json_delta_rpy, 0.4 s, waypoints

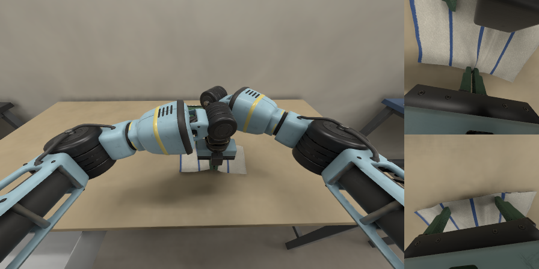R 591 -39 865, -8 0 -100, 2 -100 0, 103. L 476 -41 883, 5 1 -100, 0 -100 -1, 5. Base. Head 0 43. Camera 206 0 1289, 73 0 -68, 0 -100 0

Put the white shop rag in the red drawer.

{"right": {"position": {"x": 0.0, "y": -1.9, "z": 9.5}, "rotation": {"roll": 0.5, "pitch": 0.5, "yaw": -0.5}, "grip": 0.94}, "left": {"position": {"x": 0.1, "y": -0.1, "z": -0.1}, "grip": 0.06}, "base": {"forward": -0.2, "left": 0.1, "turn_left": 0.0}, "head": {"pan": 0.0, "tilt": 0.1}}
